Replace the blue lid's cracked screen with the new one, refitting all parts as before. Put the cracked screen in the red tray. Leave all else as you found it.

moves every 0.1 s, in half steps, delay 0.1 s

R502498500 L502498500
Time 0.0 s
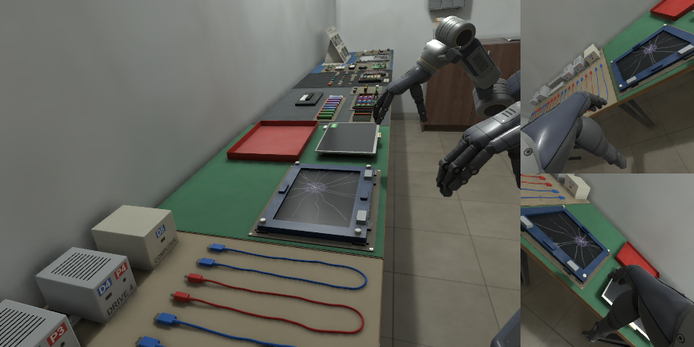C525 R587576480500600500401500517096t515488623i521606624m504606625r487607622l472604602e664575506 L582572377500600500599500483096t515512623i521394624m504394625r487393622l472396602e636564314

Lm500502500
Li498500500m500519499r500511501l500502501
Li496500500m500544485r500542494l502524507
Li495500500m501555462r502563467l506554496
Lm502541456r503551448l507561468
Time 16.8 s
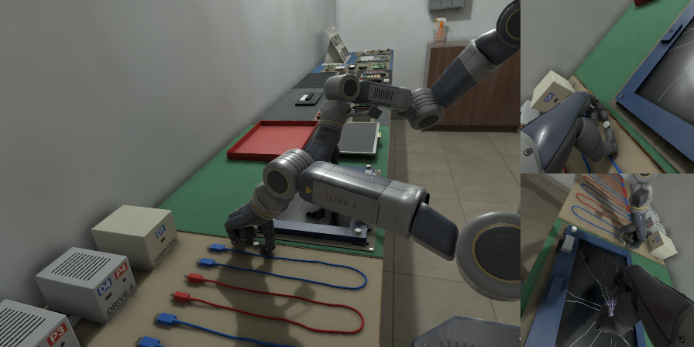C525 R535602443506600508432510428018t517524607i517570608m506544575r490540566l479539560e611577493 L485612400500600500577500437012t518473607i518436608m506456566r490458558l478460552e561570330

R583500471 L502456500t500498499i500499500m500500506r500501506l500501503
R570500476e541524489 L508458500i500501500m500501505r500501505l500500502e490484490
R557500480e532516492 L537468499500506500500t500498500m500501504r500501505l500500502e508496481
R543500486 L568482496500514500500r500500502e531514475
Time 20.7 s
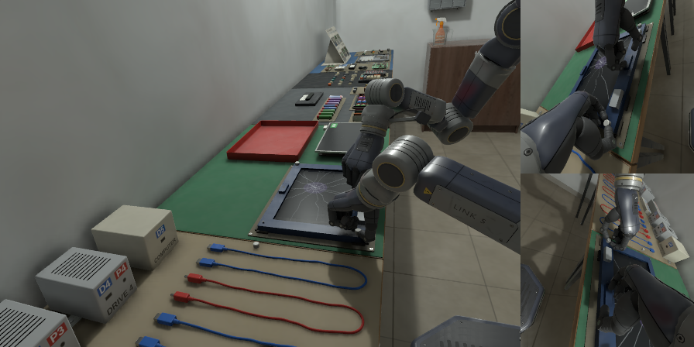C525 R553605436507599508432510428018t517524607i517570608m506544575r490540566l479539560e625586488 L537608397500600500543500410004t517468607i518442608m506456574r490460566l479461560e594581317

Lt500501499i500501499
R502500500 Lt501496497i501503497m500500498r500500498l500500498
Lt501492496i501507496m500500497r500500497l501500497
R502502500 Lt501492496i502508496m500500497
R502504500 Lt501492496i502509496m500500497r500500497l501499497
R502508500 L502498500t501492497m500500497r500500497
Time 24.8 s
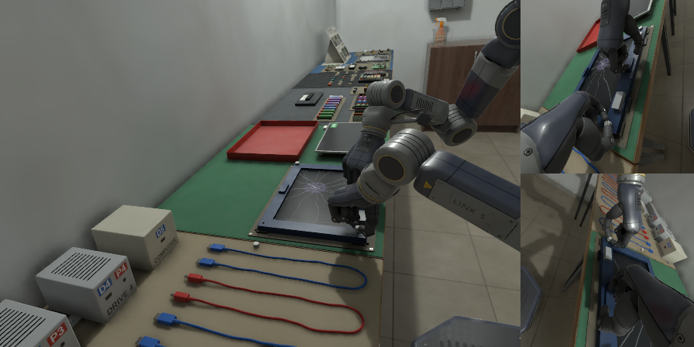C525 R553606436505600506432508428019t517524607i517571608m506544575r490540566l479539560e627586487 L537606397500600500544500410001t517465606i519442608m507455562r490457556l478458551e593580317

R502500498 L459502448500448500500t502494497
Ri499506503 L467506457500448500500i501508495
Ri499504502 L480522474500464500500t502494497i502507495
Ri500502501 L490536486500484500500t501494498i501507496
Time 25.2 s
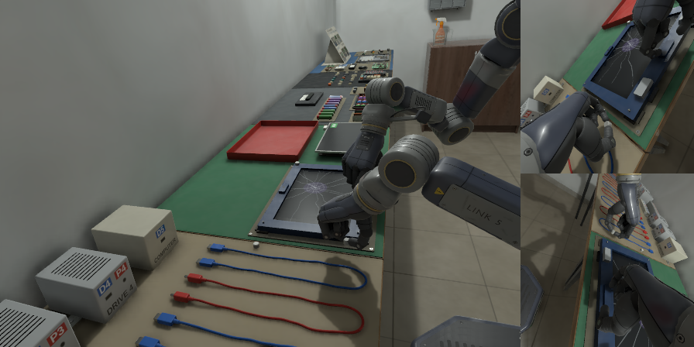C525 R553604436506600507432509428022t517523607i515578611m506544575r490540566l479539560e625586488 L528607386500600500575500434002t518466607i519443608m507455562r490457556l478458551e601584321

Ri501500500 L497532493
Ri500498499 L500518498t501495498i501506496
Ri500497499 L500508500
Ri500496499 L502504502
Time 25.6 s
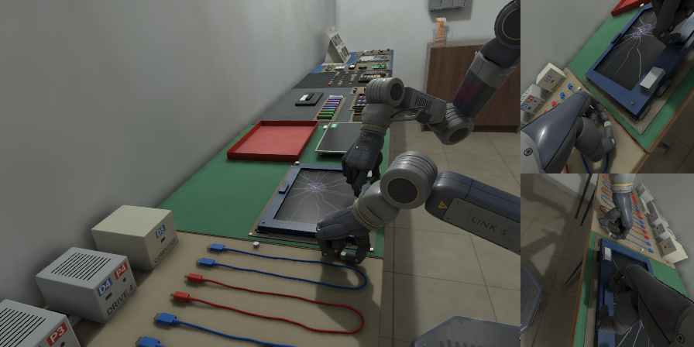C525 R553605436506600507432510428022t517523607i516577610m506544575r490540566l479539560e625586488 L527613385500600500577500437002t518467607i518443608m507455562r490457556l478458551e604585321

Ri501496499
Ri501496499 Li501506497
hold
Ri500498499
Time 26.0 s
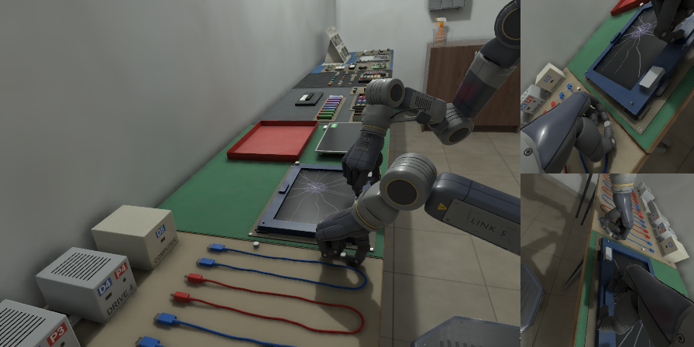C525 R554605436507599508432510428019t517524607i517572609m506544575r490540566l479539560e625586488 L527613385500600500577500436002t518467607i519443607m507455562r490457556l478458551e604585321

Lt501496499i501504498
Lt500499499i500502499
Lt500501500i500499500
Lt500502500i500498500
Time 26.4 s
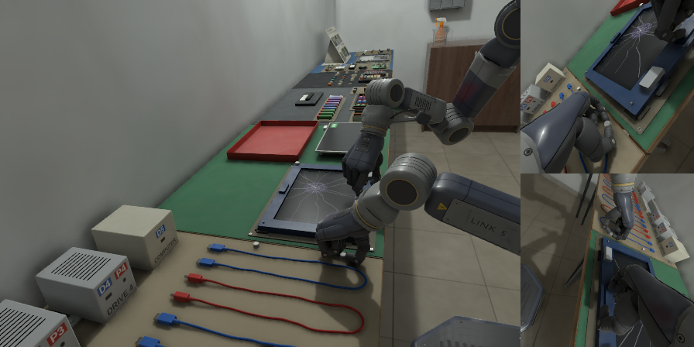C525 R554605436507599508432510428018t517524607i517571608m506544575r490540566l479539560e625586488 L527613385500600500577500436003t518467607i519443608m507455562r490457556l478458551e604585321

Lt500504501i500497500
Lt500505501i500496499
Lt499509500i498490500m500501505r500502504l500501504
Lt499509500i498492500m500501506r500501504l500501503
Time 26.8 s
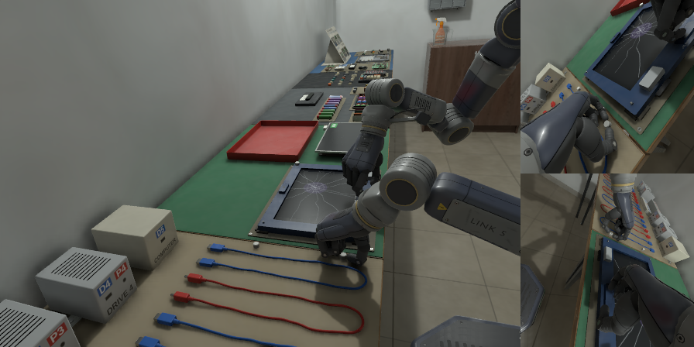C525 R554605436507599508432510428018t517524607i517571608m506544575r490540566l479539560e625586488 L527613385500600500577500436009t518471607i519439607m507455562r490457556l478458551e604585321

Lt499507499m500499507r500502507l501502506
Lt500502499m500500506l500501503
Lt500497500m500501506r500501506l501501505
Lt500498500i500502500r500500503
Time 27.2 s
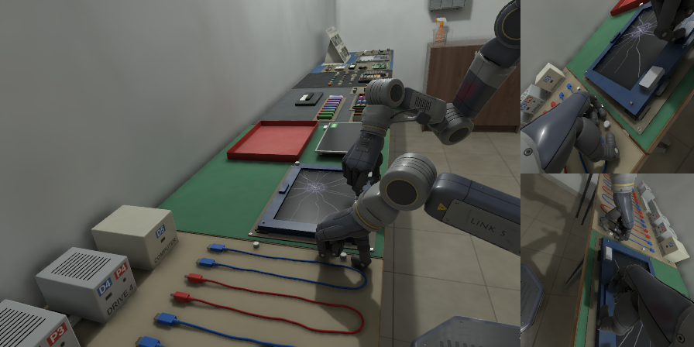C525 R554605436507599508432510428018t517524607i517571608m506544575r490540566l479539560e625586488 L527613385500600500577500436019t517478606i517432607m507456572r490460564l478461557e604585321

Lt500496499i501504499m500500499r500500499l501500500
Lt500496499m500500497r500500497l501500497
L502496498t500499500i500498500m500500501r500500501l500500501
L502480498r500500502l500500502
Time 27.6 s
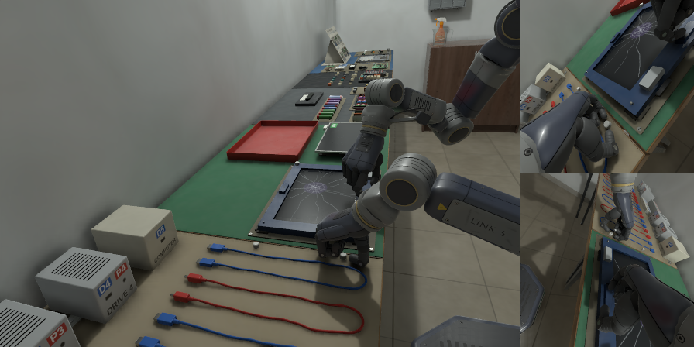C525 R554605436507599508432510428018t517524607i517571608m506544575r490540566l479539560e625586488 L527613385500600500577500436013t517474606i518435607m507457571r490460563l479461557e604585321

L502466500l500500502
L502460500r500500501
L505460505500498500500
L519468528500492500500
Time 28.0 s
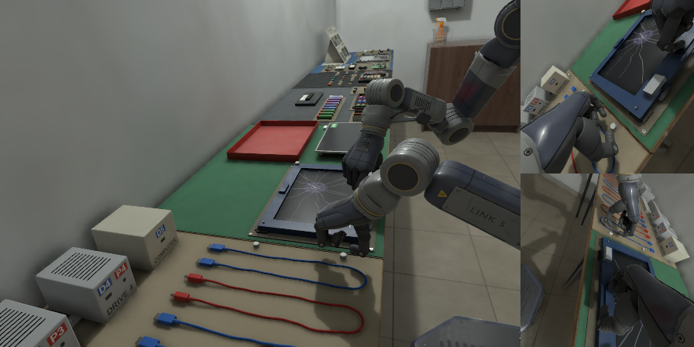C525 R554605436507599508432510428018t517524607i517571608m506544575r490540566l479539560e625586488 L527605385500600500577500437015t517475606i517432607m507457574r490460566l479461559e600584321

L533480551500484500500
L542490567500480500500
L548496572500476502500
L545500565500476502500
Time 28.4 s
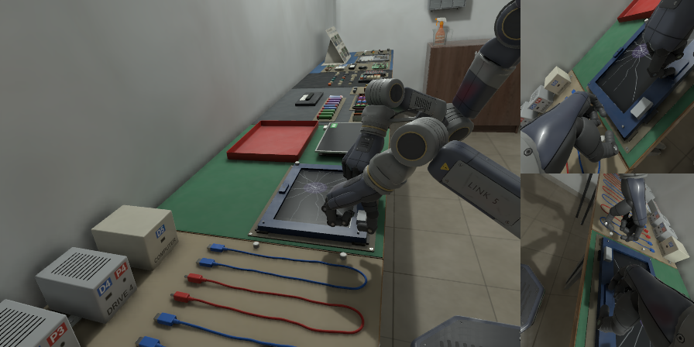C525 R554605436507599508432510428018t517524607i517571608m506544575r490540566l479539560e625586488 L535602398500600500586500449015t517475606i517432607m507457574r490460566l479461559e600589331

L537500554500476500500
L528500544500476500500
L522500533500478500500
L513500517500486500500
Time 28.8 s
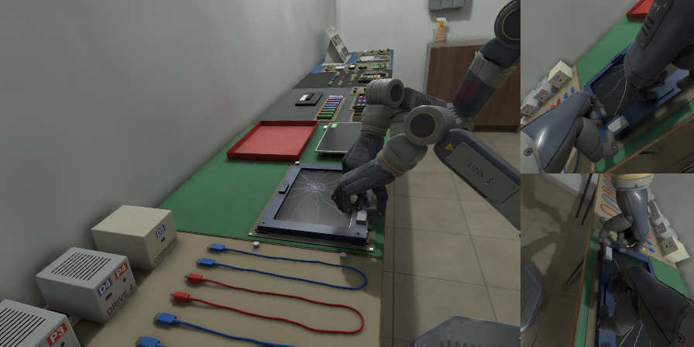C525 R554605436507599508432510428018t517524607i517571608m506544575r490540566l479539560e625586488 L541602408500600500593500463015t517475606i517432607m507457574r490460566l479461559e601592340

hold
hold
hold
hold
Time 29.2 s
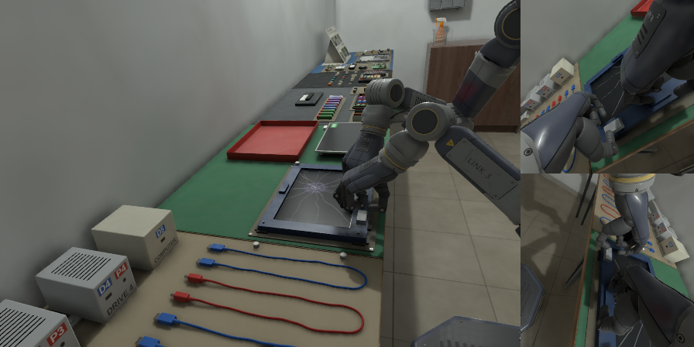C525 R554605436507599508432510428018t517524607i517571608m506544575r490540566l479539560e625586488 L542603409500600500594500467015t517475606i517432607m507457574r490460566l479461559e603593345

hold
hold
hold
L504498499
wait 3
R500498500500492500500 L502512498
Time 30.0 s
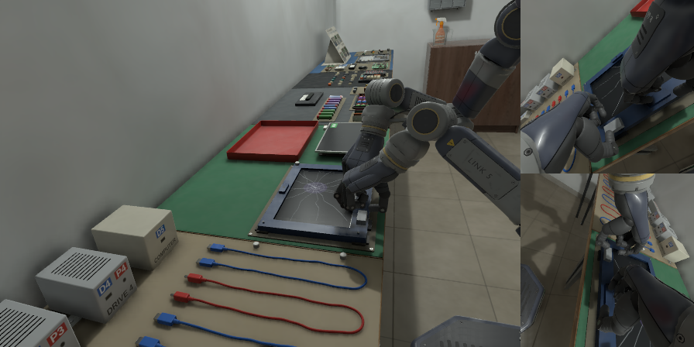C525 R554605436507599508432510428018t517524607i517571608m506544575r490540566l479539560e625586488 L542602409500600500594500467015t517475606i517432607m507457574r490460566l479461559e603593344

R498498502500484500500 L505524497
R498498502500482500500 L503524496
R500500500500482500500 L502520498
R500500502500482500500 L504512501
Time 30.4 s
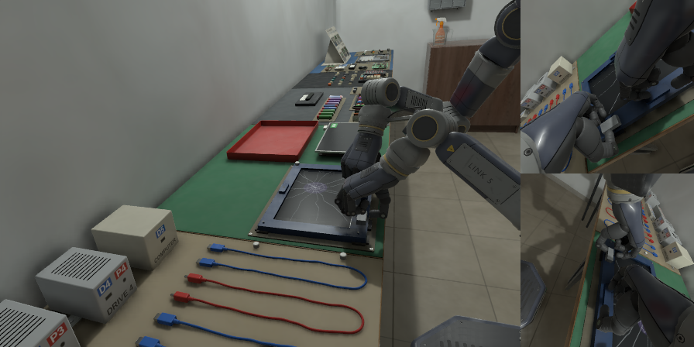C525 R553605436506599508440510421018t517524607i517571608m506544575r490540566l479539560e623584490 L542607409500600500594500467015t517475606i517432607m507457574r490460566l479461559e601592338

R500498502500484500500 L502506498
R500498500500490500500
hold
hold
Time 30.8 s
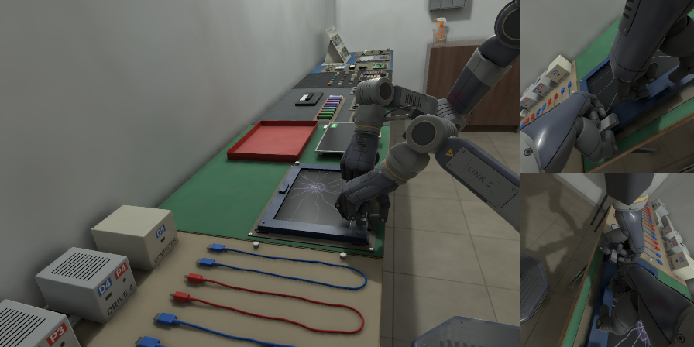C525 R552605437505599509448511415018t517524607i517571608m506544575r490540566l479539560e621583491 L542608409500600500594500467015t517475606i517432607m507457574r490460566l479461559e601591337

hold
hold
R502500500
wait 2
R502500498 Lt500496500i500504500
hold
Lt500496500i500504500
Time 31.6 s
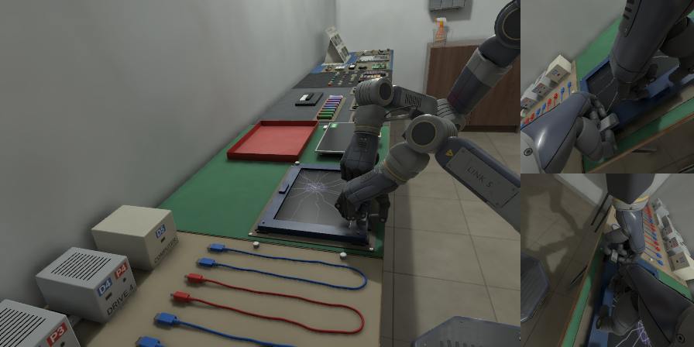C525 R553605437506599509448511415018t517524607i517571608m506544575r490540566l479539560e621583491 L542608409500600500594500467011t517472606i517435607m507457574r490460566l479461559e601591337

R502500500 Lt500497500i500504500
Li500504500
Lt500498500i500504500
Lt501500500i500500501
Lt501494497i501507496m500500499r500500499l500500499
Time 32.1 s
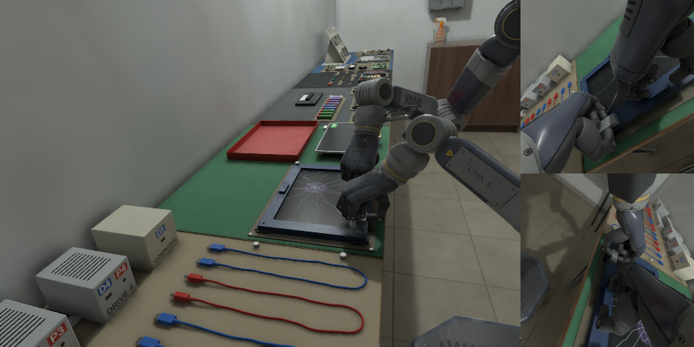C525 R553606437505599509448511415018t517524607i517571608m506544575r490540566l479539560e621583491 L542608409500600500594500467007t517469606i518437608m507457574r490460566l479461559e601591337

Lt502485492i503515491m500500497r500500497l500500497
Lt502479488i504521486l501500497
Lt502480489m500500497r500500497
R502504500 Lt503478488i505522486m500500497r500500497l501499498
R502510500 Lm500500497l501500498
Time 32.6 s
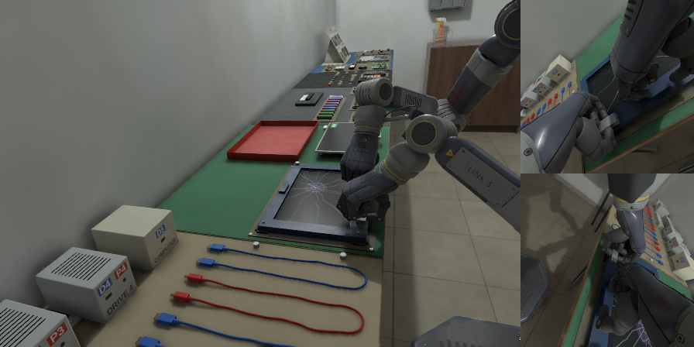C525 R553606437505599509448510415018t517524607i517570607m506544575r490540566l479539560e622583490 L542608408500600500594500467006t518468606i519438608m507457570r490460562l479461556e601591337

R502514500 Lm500500497r500500497l500500498
R504516501 L502500500m500500497r500500497l500500498
R504520501 L502496500
R504524503i499502503 L502492500m500500497r500499497l500499498
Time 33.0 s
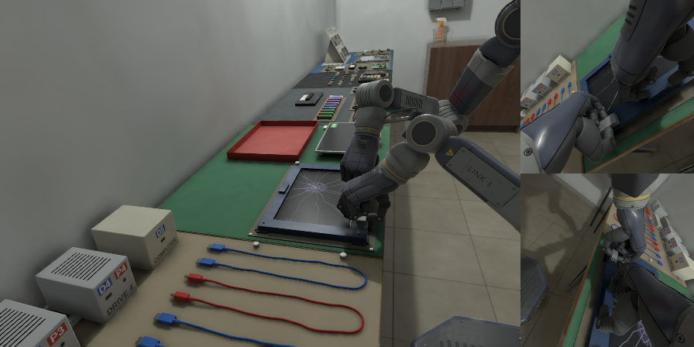C525 R552606436504600508448509415018t517524607i517569605m506544575r490540566l479539560e622584490 L543608409500600500594500467006t518468606i518438608m507457567r490460559l479460554e601591337

Ri499503504 L502488500
Ri498504506 L502486500
Ri498505506 Lt502478486i505522484m500499498r499499499l500499499
R506522503i498505507
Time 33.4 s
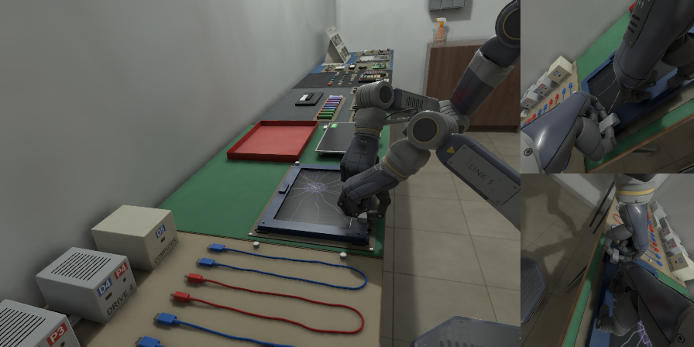C525 R552607436504600507448508415017t517524607i518568604m506544575r490540566l479539560e623584490 L543606409500600500594500467006t519468607i518438609m507457564r490459557l479460552e601592339

R506522503i498506507 L500498500
Ri498506508 Lm500499499r500498499
R506522503i498507508 Lt500480488i504521486
R506516503 L500496500t500484491i503517489
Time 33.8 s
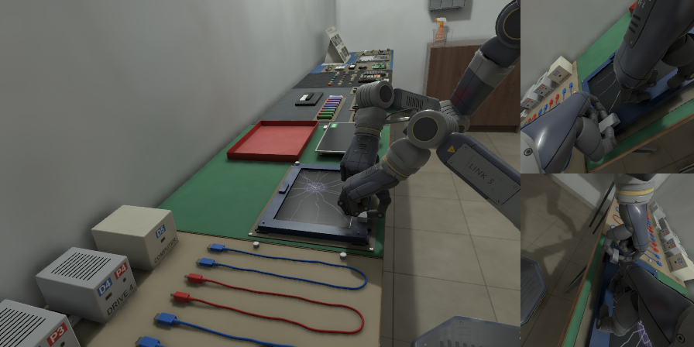C525 R552606436503600506448507415017t517524607i517568606m506544574r490540566l479539560e623584490 L543606409500600500594500467007t519468607i518438609m507455563r490458556l478459551e602592340

R506508503i498508508 L496494497t500487493i503515491
R504502503 L470492486t500489494i501513492
R504498501i498508505 L440494473t500491495i498511493
L423498463t501492495i498510494
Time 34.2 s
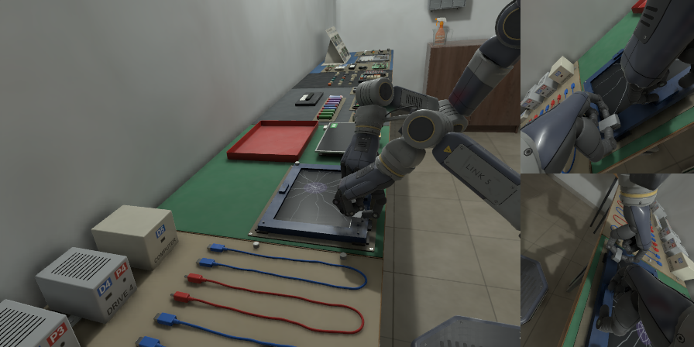C525 R553605437505600508448509415018t517524607i516571611m506544575r490540566l479539560e622583490 L536605406500600500594500467007t517469607i518438608m507455562r490457556l478459551e602593343

L418498460t501492496i501509495
Ri499506502 L418496460t501493496
Ri499506501 L424498461i502508495
Ri499505500 L433498467i502508496
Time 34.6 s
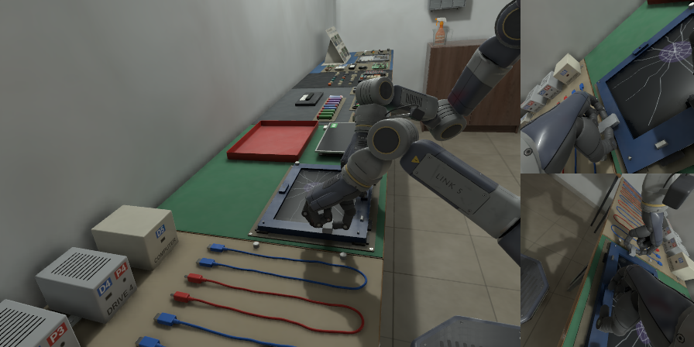C525 R553605437505600508448510415019t517524607i516572611m506544575r490540566l479539560e622583490 L519605397500600500594500466007t517469607i518438608m507455562r490457556l478459551e590589336

R502504500 L444500473t500494497
Ri499504500 L457508478
Ri500503500 L468516484i501507496e488490488
Ri500502500 L482526488
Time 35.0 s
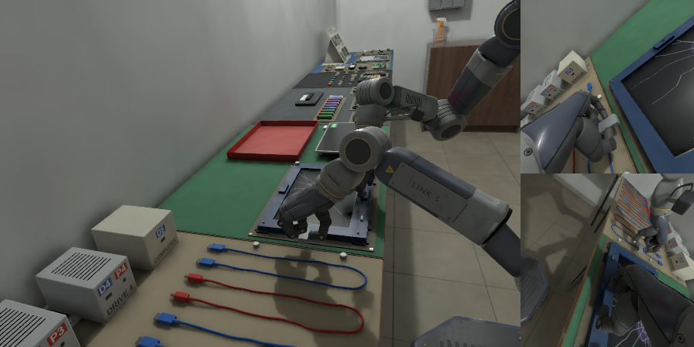C525 R553605437505599509448510415020t517523607i516574609m506544575r490540566l479539560e622583490 L509606393500600500594500467007t517469607i519438608m507455562r490457556l478459551e585586334

Ri500501500 L495536495t501494497
Ri500500499 L502530500
Ri500499500 L502514500
Ri500499500 L502506500
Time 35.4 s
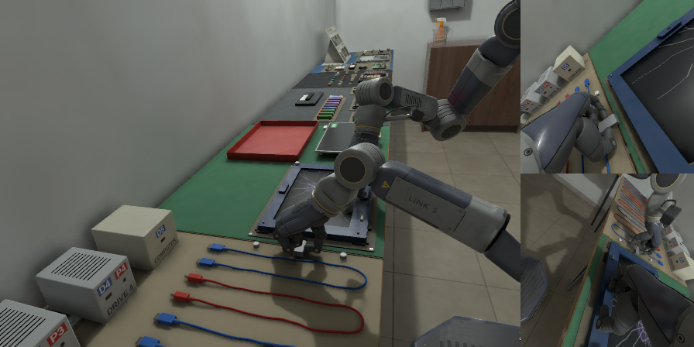C525 R553605437505599509448510415020t517524607i516574608m506544575r490540566l479539560e622583490 L507612392500600500594500467007t517469607i519438608m507455562r490457556l478459551e587587334

Ri500498500 L502504500
hold
Ri500498500
hold
Ri500499499
R500498502t501503500i501495500 Lt500496498i500505498
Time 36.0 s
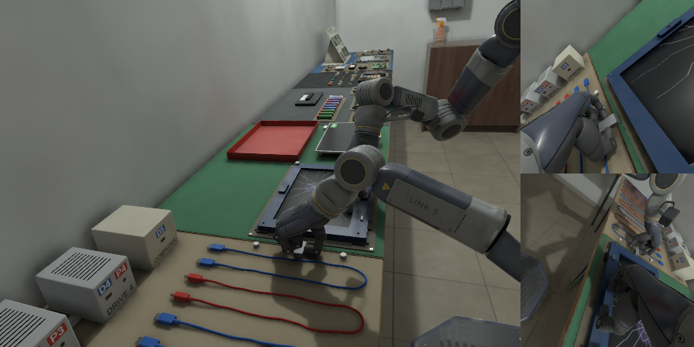C525 R553605437506599509448511415019t517524607i517571608m506544575r490540566l479539560e622583490 L507613392500600500594500467007t518469607i519438608m507455562r490457556l478459551e587587334

R489486516500504502500t501504500i501495500e491490515 Lt500499499i500502499
R475476536498508502500i501495500 Lt500501500i500499500
R460482562498516502500t500503500 Lt500503500i500498500
R447494580497522504500 L502498500t500504501i500496500
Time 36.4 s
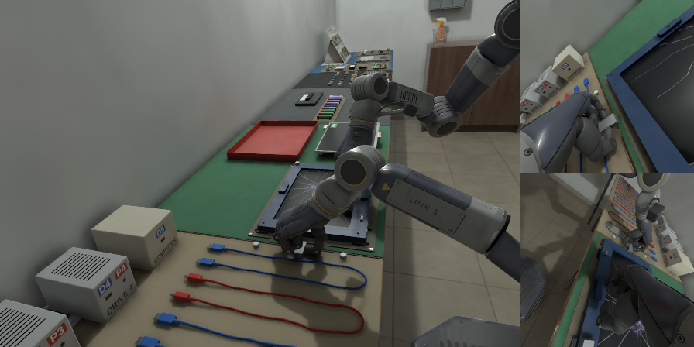C525 R549602442505600508444509417012t517527607i518566608m506544574r490540566l479539560e620581493 L507613392500600500594500467008t518469606i518437608m507455562r490457556l478459551e587587334

R441500587497524504500t500498499i500499499 Lt500505501i500496500
R441500587497522504500t500500499i500496499m500500498r500500498l500500499 L502494500t499505500i499493500m500501505r500502504l500500503
R441498589497522504500t500499500i500499500m500500499r500500499l501500500 L502480500m500502507r500501503l500501503
R441498587497524504500t500502499i500498499m500500499r500500499l500500499 L502464500m500501508r500502507l501502506
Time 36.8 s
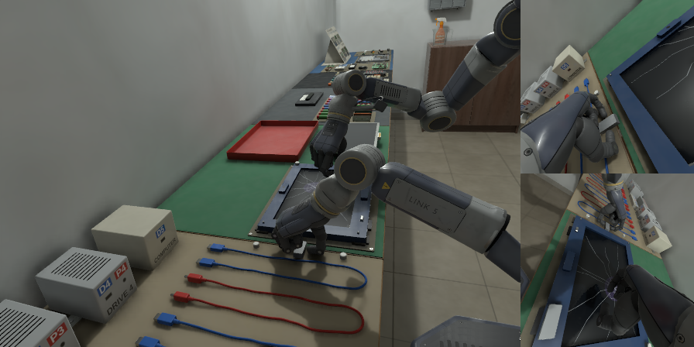C525 R534602463504600504429506430010t517528606i518563607m506544573r490540565l479539559e618577498 L507611392500600500594500467018t517476607i518430608m507456566r490458559l478459553e587587334

R443498585499524504500t500501500i500502500m500500501r500500501l500500501e482474521 L502456498m500500506r500500504
R446500582499524506500e482474521 L501456506500502500500m500500505r500500504l500500503
R452498572497524506500 L501470541498518500500r500500502l500500502
R458498561497522504500 L497484579496538497500r500500502l500500502
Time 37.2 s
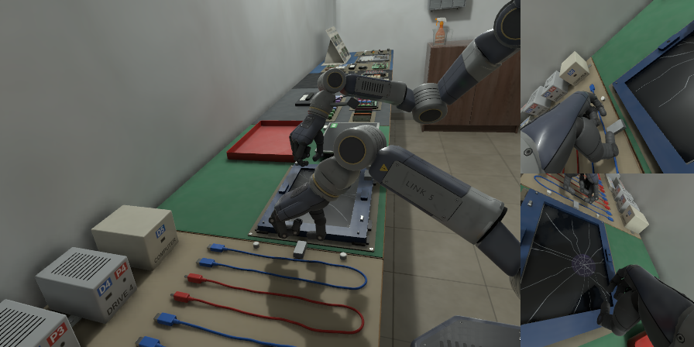C525 R521602481502600501417502444010t517529606i518565607m506543574r490540566l478539560e614572502 L507603396500600500592500461019t517477607i517429608m507457573r490459564l478460558e579584333

R466500551499522504500 L496494599496548497500e416458513
R475500538499522504500 L495498603496550497500r500501501
R488498520499514504500 L497500603496552497500r500501501
L497498603496552497500
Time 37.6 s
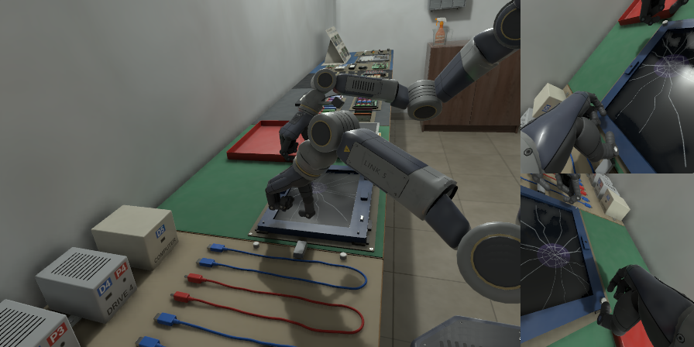C525 R515602489500600500410500456010t517529606i518565607m506544574r490540566l478539560e612571502 L506602418502600496572495430019t517477607i517429608m507457574r490460565l478461559e562574338

Rl500500499 L497498601498552498500r500500501
R502498498500500500500 L496500597498552498500
L496502585498550498500
L497500573496550497500
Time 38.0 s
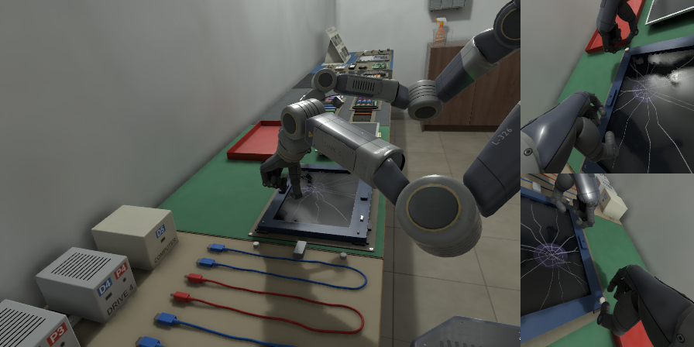C525 R515602489500600500410500456010t517529606i518565607m506544574r490540566l478539559e612571502 L505602436502600492544492411019t517477607i517429608m507457574r490460566l478461559e551567348

L497500558496552497500
L500498545498548498500
R502500498 L502498523500528500500e488476532
L501498506e494488509
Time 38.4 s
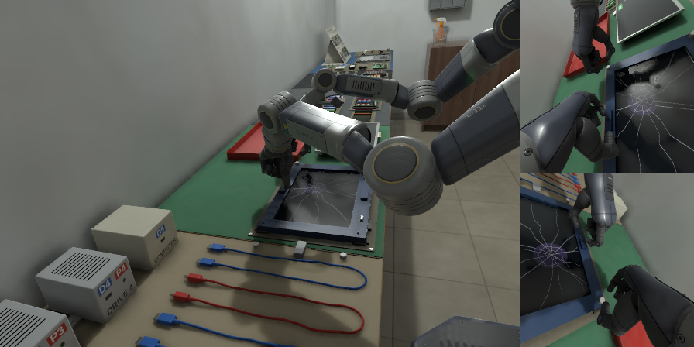C525 R515602489500600500410500456010t517529606i518565607m506544574r490540566l478539559e612571502 L504602449501599489509489401019t517477607i517429608m507457574r490460566l478461559e544557363

L501500496502502500500
hold
hold
hold
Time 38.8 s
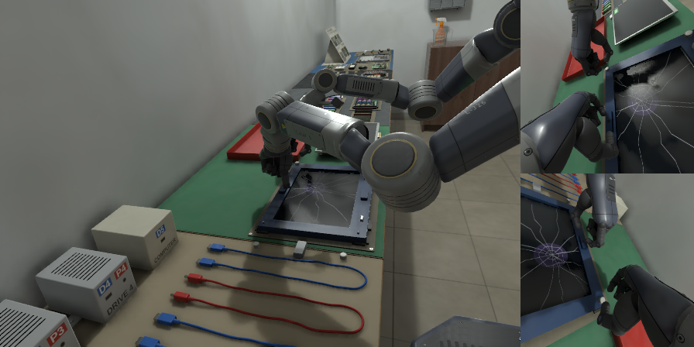C525 R515602489500600500410500456010t517529606i518565607m506544574r490540566l478539559e612571502 L504602448501599490508490401019t517477607i517429608m507457574r490460566l478461559e544557363

R502510500 L502502500
R502522500 L502508500
R502524500 L502510498
R502520498 L502508498
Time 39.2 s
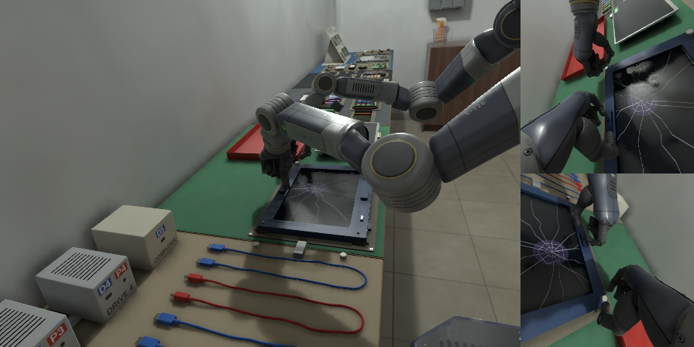C525 R515605490500600500410500456010t517529606i518565607m506544574r490540566l478539559e613572502 L504604449501599490508490401019t517477607i517429608m507457574r490460566l478461559e544557363

R500514498500502500500 L502508498
R500508498 L502508500
hold
R502500498 L502500498
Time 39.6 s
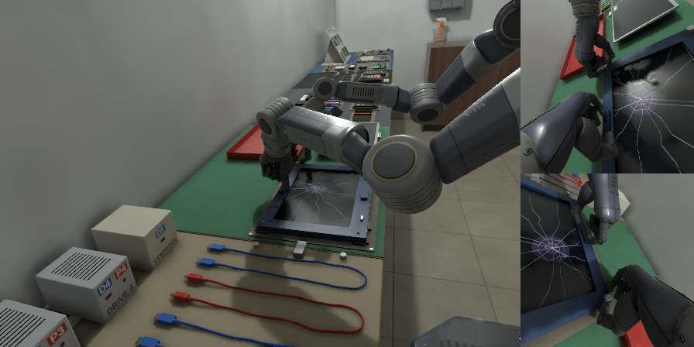C525 R515608490500600500410500457010t517529606i518565607m506544574r490540566l478539559e613573501 L504606449501599490508490401019t517477607i517429608m507457574r490460566l478461559e545558363

hold
Ri499500501
Rt500504501i500497501
Ri500496501
Rt500504500i500495500
Rt500503500i500495500
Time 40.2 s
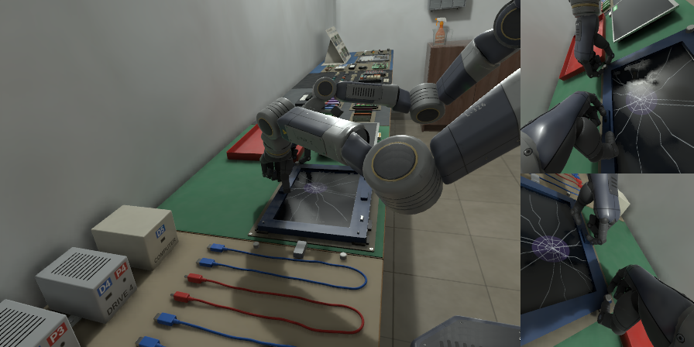C525 R515608489500600500410500457006t517532607i518562608m506543574r490540566l478539559e613573501 L504606449501599490508490401019t517477607i517429608m507457574r490460566l478461559e545558363

Ri500495500
Rt500497500i500495501
Rt500499499i500499499
Rt501504497i501496497m500500498r500500498l501501498
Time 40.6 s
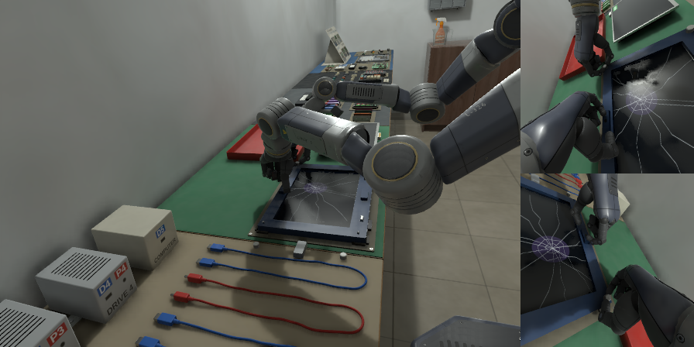C525 R515608489500600500410500457004t517532607i518558608m506543574r490540566l478539559e613573501 L504606449501599490508490401019t517477607i517429608m507457574r490460566l478461559e545558363

Rt501509495i501493495m500500497r500500497
Rt501509496i502492496m500500497r500500497l501501497
Rt501509496i502491495m500500497r500500497
Rm500500497r500500497l500500498 L502502498
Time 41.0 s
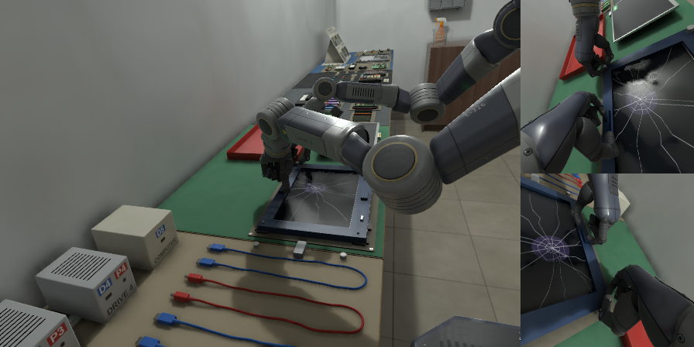C525 R515608490500600500410500457002t518534606i519558607m506544571r490540563l479540556e613573501 L504606449501599490508490401019t517477607i517429608m507457574r490460566l478461559e545558363

Ri501490495m500500497r500500497l500500498 L502506498
R502498498m500500497r500500497l500500498 L502510498i499500500
R502496498 L502512498
R502494498m500500497r500501497l500501498 L501514496
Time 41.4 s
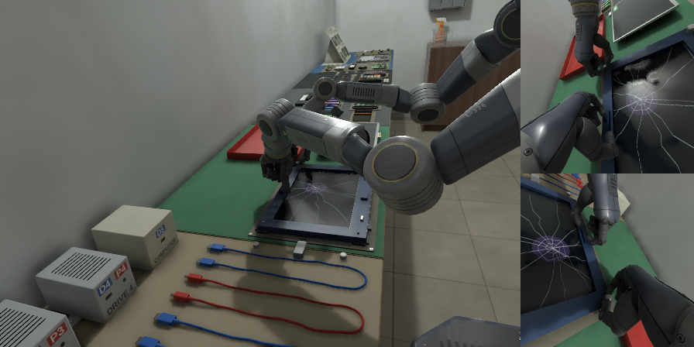C525 R515608489500600500410500457001t518534606i518558608m506544567r490540560l479540554e613573501 L504606449501600491508491401018t517477607i517430606m507457574r490460566l478461559e545559363

R502492498 L501516496
Rm500500497l500501498 L501516494
R500492500m500501498r499501498 Li499497504
hold
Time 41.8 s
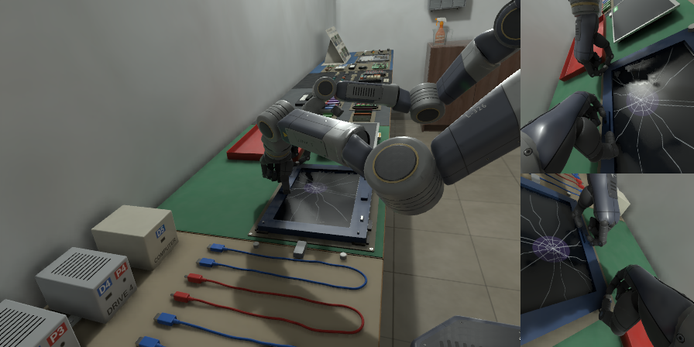C525 R515608489500600500410500457001t518535606i518558608m506544563r490542557l478541552e613573501 L504607450500600492508492401017t517476607i517432605m507457574r490460566l478461559e545559364

Li498496505
Li498495505
Li498494505
Rt501510495i503487492r500501500
Rt501514492i504483488 L501518494i498493505
Rt501515492 L501520494
Rt501516491i504481487 Li498492505
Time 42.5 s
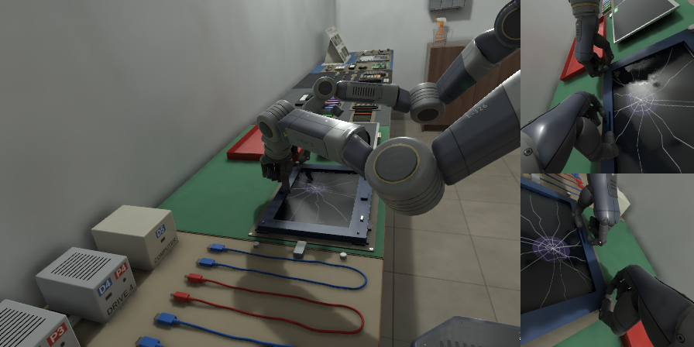C525 R515608489500600500410500457002t518535606i518558608m506545563r490542556l478541551e613573501 L504606450500600492508492401017t517476607i517432607m507457574r490460566l478461559e545559363

L501522492
R500492500t502516491r500501499 L501524494i498491505
hold
R500488500
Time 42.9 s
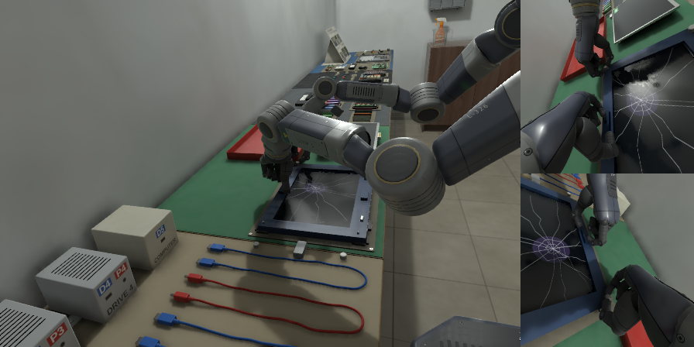C525 R515608489500600500410500457001t517535606i519558609m506545563r490543556l478541551e613573501 L504606450500600493508493401017t517476607i517432606m507457574r490460566l478461559e545559363

R500484500 Li497490506
Li497489506
hold
Li497488506
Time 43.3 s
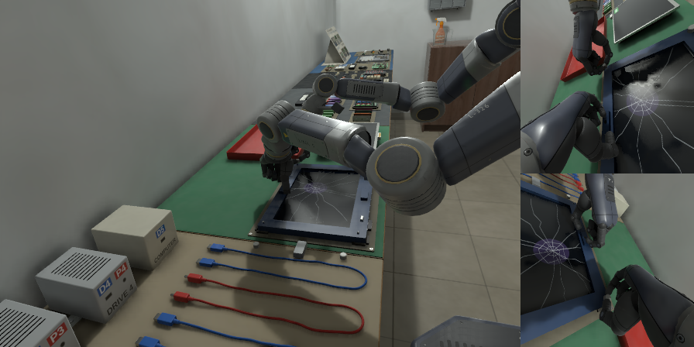C525 R516606489500600500410500457001t517535606i519557609m506545563r490543556l478541551e613572501 L504606449500600493508493401017t517476607i517432607m507457574r490460566l478461559e545559364

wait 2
Li497487506
R498500500
Li497486506
R498500500
Li497486506
Li497486506
Li497485506
R500500502t503513493i503485489m500501499l500501499 L501520496
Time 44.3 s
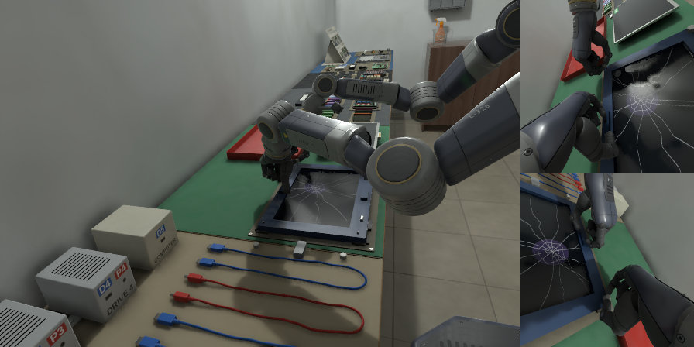C525 R515606489500600500410500457001t517535606i519557609m506545563r490543556l478541551e612572501 L504606449500600493508493401018t517476607i517431607m507457574r490460566l478461559e545559363

R500496502t502510495i502487491 L501514496
R513496508502508500500t502508496i502489492 L501506496
R539500519504524501500t502507497i502490494 L503500496
R554502526506536501500t502506497i501491494 L502500498
